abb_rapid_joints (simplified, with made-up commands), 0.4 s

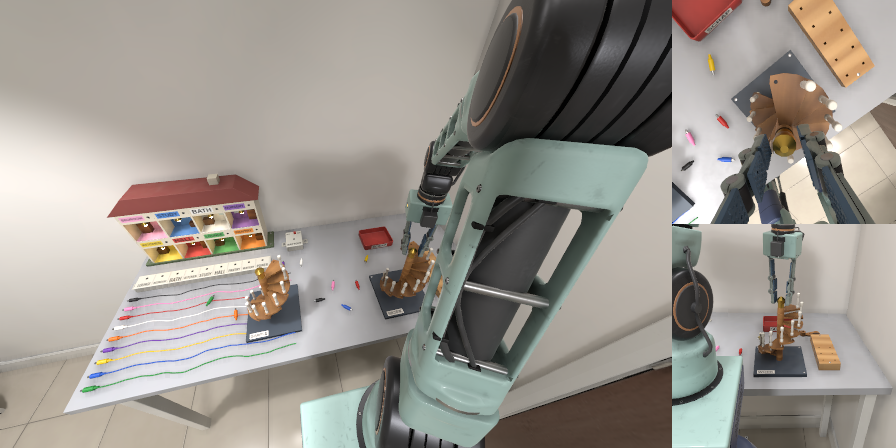R joints 28 12 -1 116 0 52 -6, 388 -195 238, 0 -1 -100, -39 -92 0, 33. Torso joints 386. Base. Camera 2 118 729, 73 -15 -67, -21 -98 0
MoveAbsJ [27.5,12.1,-1.0,115.8,0.0,52.0,-5.7], v10, fine, tool0;
g_MoveTo 33.5;
Set_torso [385.9];
Set_base [0.0,0.0,0.0];

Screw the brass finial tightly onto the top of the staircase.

MoveAbsJ [33.0,12.2,5.1,115.6,-1.7,52.1,-55.0], v80, fine, tool0;
Set_base [-0.2,0.0,0.0];
